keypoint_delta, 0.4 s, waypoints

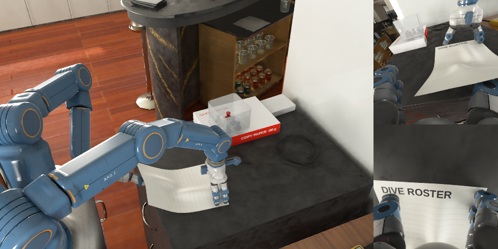R 59 992 911, -2 100 9, 25 10 -96, 115, tips 0 -72 115, 15 70 117, -15 71 117. L -187 937 945, 89 31 35, 31 18 -94, 115, tips 0 72 115, 15 -71 117, -15 -70 117. Camera 1019, -2 62 78, 100 4 0

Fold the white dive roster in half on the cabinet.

R500501499500499502501500502t500500500i500500500m500500500 L501500499t500499500i500501500m500500500
